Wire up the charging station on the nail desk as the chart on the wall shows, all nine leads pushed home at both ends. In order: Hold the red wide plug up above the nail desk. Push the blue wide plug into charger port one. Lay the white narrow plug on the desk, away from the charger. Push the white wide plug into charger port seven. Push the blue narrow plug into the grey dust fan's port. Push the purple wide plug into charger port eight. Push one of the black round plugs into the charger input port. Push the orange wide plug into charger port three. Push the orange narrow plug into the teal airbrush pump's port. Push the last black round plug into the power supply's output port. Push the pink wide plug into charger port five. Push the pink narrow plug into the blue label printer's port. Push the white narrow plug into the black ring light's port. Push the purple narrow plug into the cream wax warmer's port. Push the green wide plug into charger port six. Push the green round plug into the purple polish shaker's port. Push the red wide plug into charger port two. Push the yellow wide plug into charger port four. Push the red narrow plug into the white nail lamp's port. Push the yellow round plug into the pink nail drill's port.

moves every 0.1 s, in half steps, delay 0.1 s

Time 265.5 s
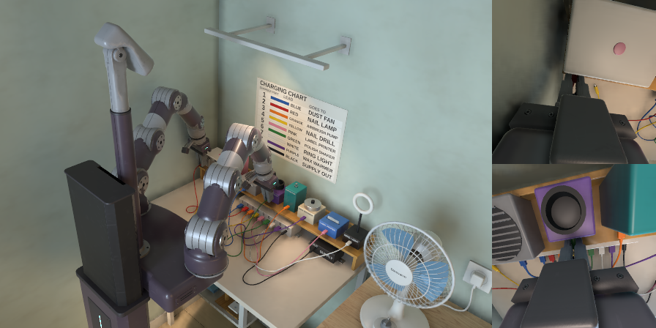C531 R536768631520596520572499430009e504669570 L465768695512597519571505430011e437667634

L517496515
L517496517
L515496516
L511496512
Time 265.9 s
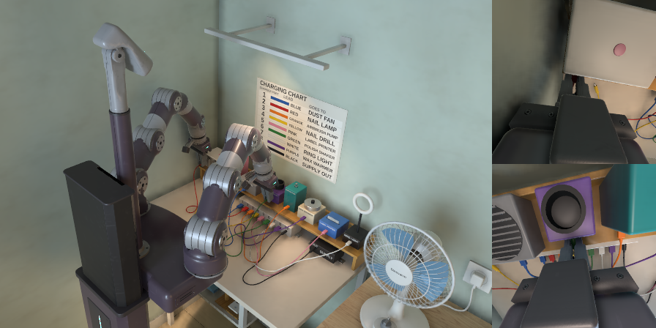C531 R535767631520596520572499430009e504670570 L465768695510598518571505430011e438668635

L508496509
L508496506
hold
L510496507
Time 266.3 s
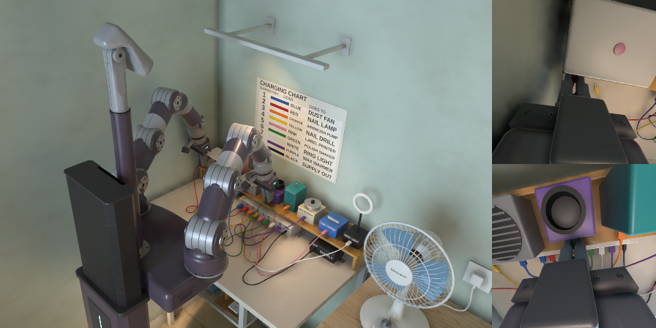C531 R535768631520596520572499430009e504669570 L465768695511598519571505430011e437667635

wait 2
L508496506500500500500
L507496504497500503500
L506496503498500504500
L506496503498500504500
